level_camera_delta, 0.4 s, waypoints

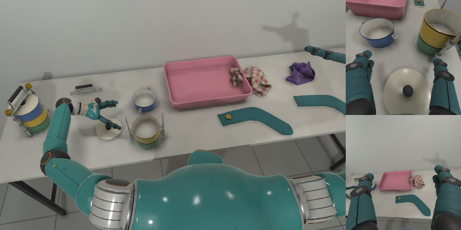R 460 414 545, -25 29 92, 97 9 23, 126, tips 0 -75 146, 12 74 147, -12 74 147. L -273 903 661, 79 57 22, 26 0 -96, 126, tips 0 75 146, 12 -74 146, -12 -74 147. Base. Camera 987, 0 81 59, 100 0 0

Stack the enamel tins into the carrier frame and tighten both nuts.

R501501500500500500500 L501500500500499500500i500501500m500501500 B511563421
